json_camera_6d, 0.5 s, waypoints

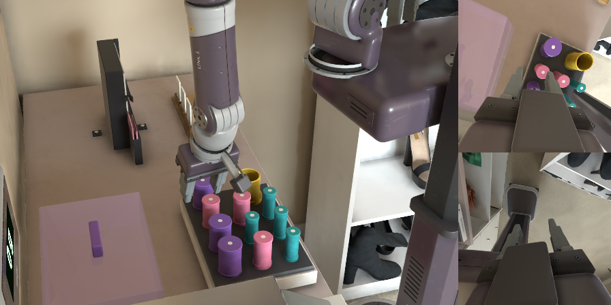R 380 -294 1411, 1 84 55, 69 -40 60, 56. L -51 64 1150, -16 58 80, 89 -26 36, 48. Base. Camera 1616, 0 -83 -56
{"right": {"position": [0.380, -0.294, 1.411], "rotation": [-0.723, -0.377, 0.579, 0.691, -0.401, 0.602], "gripper": 0.056}, "left": {"position": [-0.051, 0.064, 1.150], "rotation": [-0.419, -0.770, 0.482, 0.895, -0.258, 0.364], "gripper": 0.048}, "base": [0.000, 0.000, 0.000]}

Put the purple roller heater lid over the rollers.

{"right": {"position": [0.381, -0.294, 1.411], "rotation": [-0.723, -0.376, 0.580, 0.691, -0.400, 0.602], "gripper": 0.056}, "left": {"position": [-0.090, 0.069, 1.131], "rotation": [-0.833, -0.504, 0.226, 0.493, -0.493, 0.717], "gripper": 0.042}, "base": [0.000, 0.000, 0.000]}
